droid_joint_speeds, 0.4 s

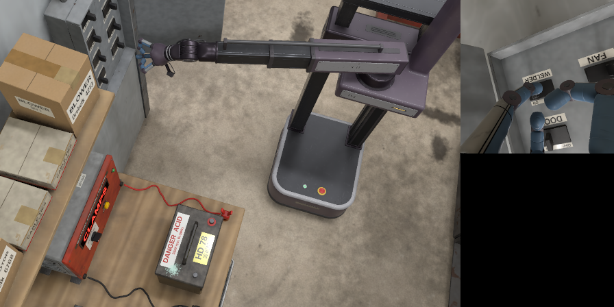R joints 74 132 174 -25 -36 -10, 259 -922 1170, -1 -84 -54, 64 -42 65, 9, tips 0 0 147, 17 9 109, -16 9 108. Torso joints 823. Camera 1313 -394 2846, -41 -4 -91, -27 96 8

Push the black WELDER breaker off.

[0.12, 0.057, 0.055, -0.01, 0.07, 0.00, 0.93, 0.000, 0.000, 0.000, 0.000, 0.000, 0.000, 0.000, 0.000, 0.000, 0.001]
